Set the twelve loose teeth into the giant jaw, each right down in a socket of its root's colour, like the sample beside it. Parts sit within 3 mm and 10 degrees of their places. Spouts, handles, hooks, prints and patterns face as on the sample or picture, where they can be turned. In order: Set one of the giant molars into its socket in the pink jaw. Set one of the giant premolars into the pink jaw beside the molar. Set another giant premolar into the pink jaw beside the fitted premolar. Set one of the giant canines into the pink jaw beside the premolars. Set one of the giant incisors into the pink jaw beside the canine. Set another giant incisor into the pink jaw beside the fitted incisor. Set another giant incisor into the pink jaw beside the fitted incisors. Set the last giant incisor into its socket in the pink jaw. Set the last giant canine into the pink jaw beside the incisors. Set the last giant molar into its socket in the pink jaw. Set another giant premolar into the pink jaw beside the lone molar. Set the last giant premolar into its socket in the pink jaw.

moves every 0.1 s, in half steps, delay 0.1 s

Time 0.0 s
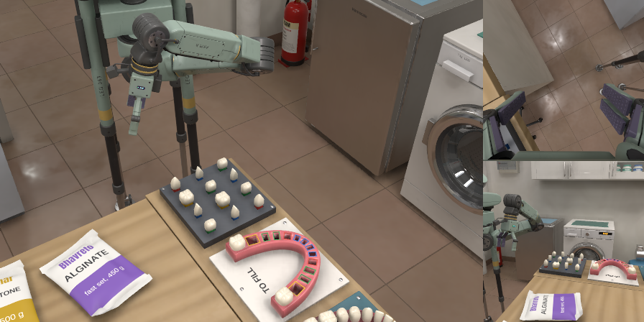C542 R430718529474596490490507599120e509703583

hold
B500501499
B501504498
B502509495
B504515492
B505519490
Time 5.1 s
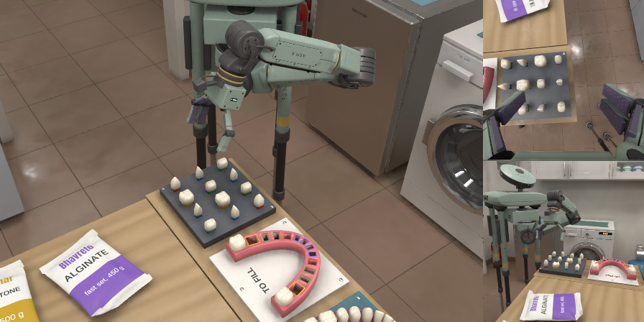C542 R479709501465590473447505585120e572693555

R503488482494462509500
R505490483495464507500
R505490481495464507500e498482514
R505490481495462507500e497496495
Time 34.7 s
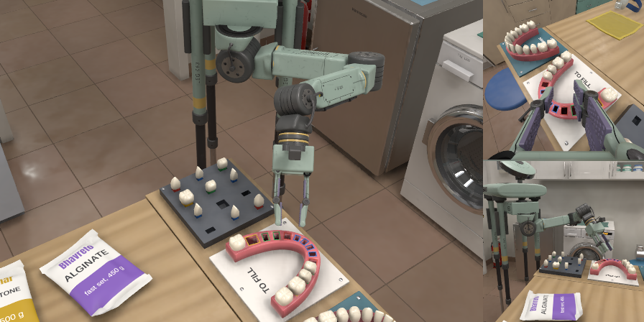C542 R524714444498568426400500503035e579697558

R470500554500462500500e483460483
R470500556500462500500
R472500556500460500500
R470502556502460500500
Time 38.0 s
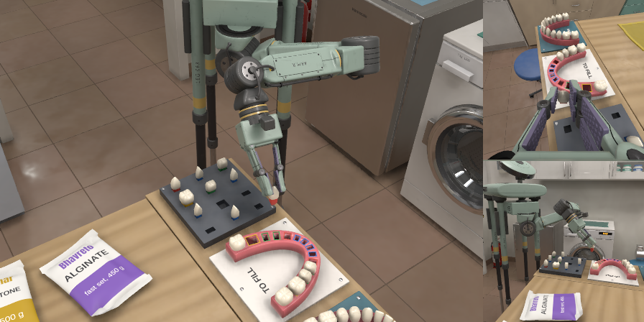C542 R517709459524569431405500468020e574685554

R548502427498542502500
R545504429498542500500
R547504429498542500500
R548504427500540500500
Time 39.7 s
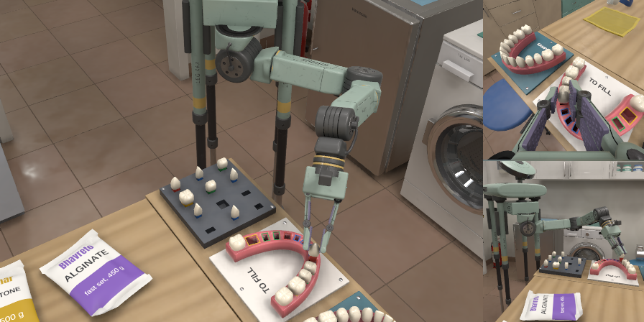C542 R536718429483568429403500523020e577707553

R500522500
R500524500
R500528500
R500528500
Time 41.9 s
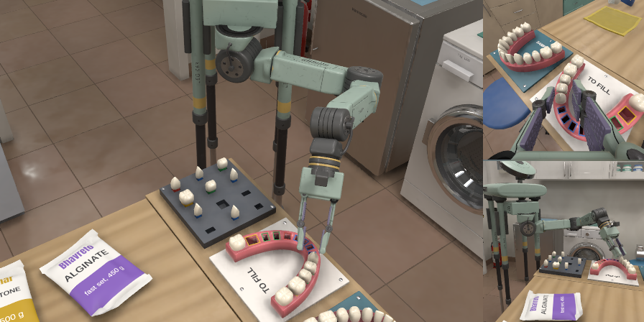C542 R534717431485568428402500521031e578706553

R441494546500466500500
R441500546500462500500
R443500547500462500500
R445500545500464500500
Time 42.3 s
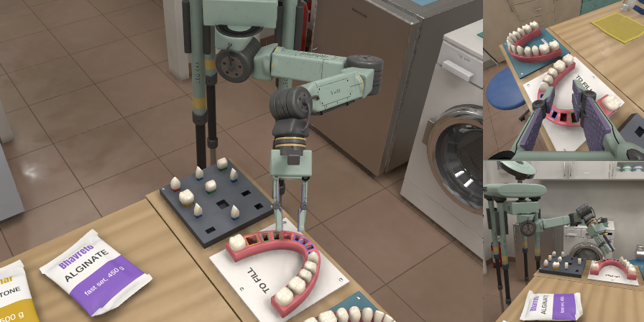C542 R522714441502567426400500498031e577697553

R443500547500462502500
R443500545500462502500
R443500545502462500500
R445502545502464500500
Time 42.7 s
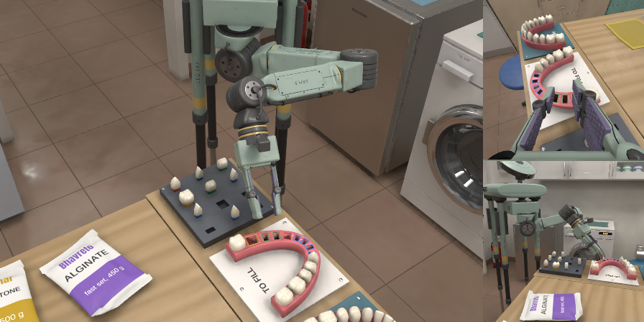C542 R511714450521567429404500472031e571689546

R443510547500464500500
R441524548500466500500
R448540541502474500500
R469552525502486500500
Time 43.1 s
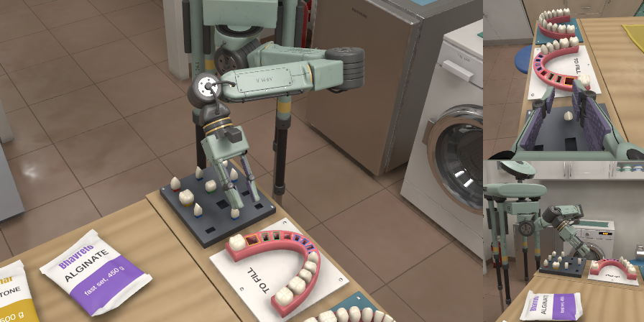C542 R499716460538567436414500449031e559682534

R488552510
R498536502
R500520500
hold
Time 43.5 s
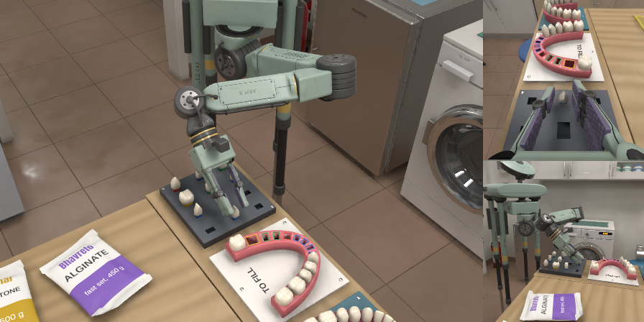C542 R495726463542567439417500444031e555684529

hold
hold
R500500500500500500469
hold
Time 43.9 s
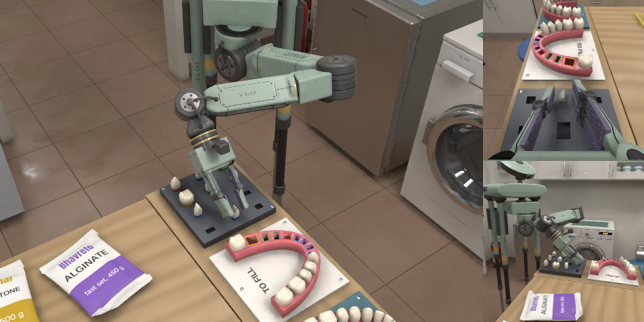C542 R495727463542567439417500444031e555685529

hold
hold
hold
hold
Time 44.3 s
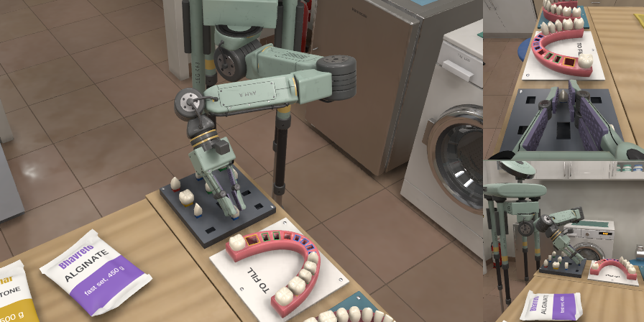C542 R495727463542567439417500444016e555685529

hold
hold
R500498500
R500486500
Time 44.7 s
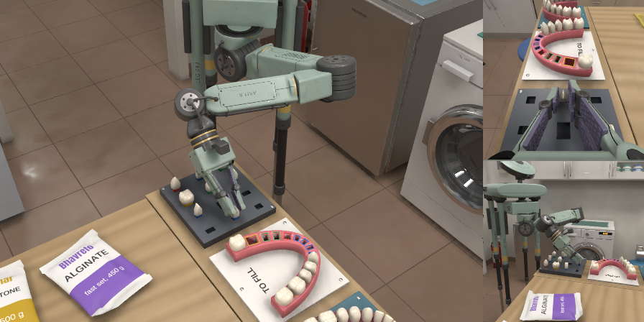C542 R495727463542567439417500444016e555685529

R502470498
R509442494500502500500
R521422485500508500500
R544426467500520500500
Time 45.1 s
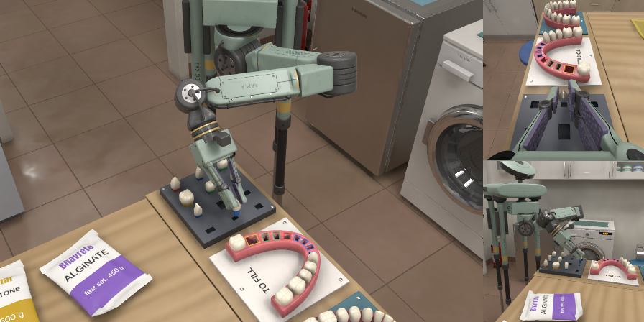C542 R496718462541567439417500445016e556682531

R570448452500528500500
R588472441500534500500
R591488437498536500500
R591498437498536500500
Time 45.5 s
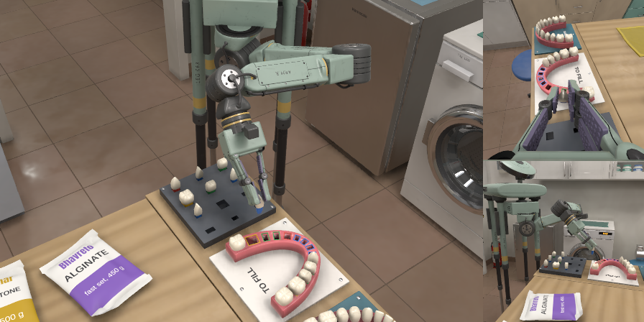C542 R510709453528568432407500462016e566683542

R593502437498536500500
R593504437498536500500
R586510440498532500500
R563528456500522500500
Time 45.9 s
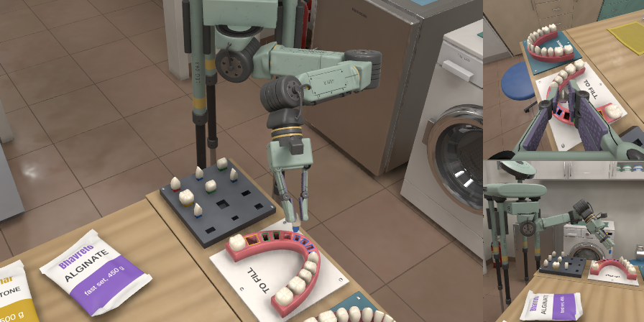C542 R529709440510568427401500487016e575693552

R539546473500514500500
R517546487
R507532495
R500514500
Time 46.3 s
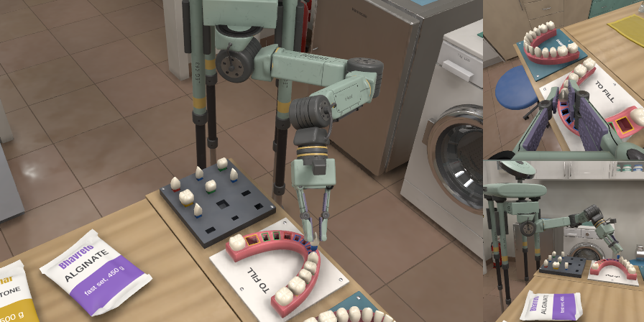C542 R537716434504568426400500495016e578701554

hold
hold
R498506502
R498512502500500502500
R498520502
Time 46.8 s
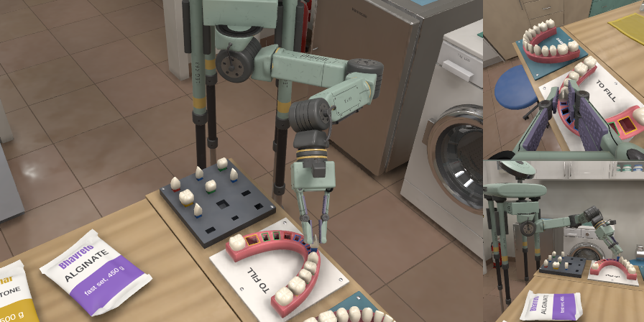C542 R537718434504568426400500495016e578702554

R500524500
R500524500
R498526500
R498526500
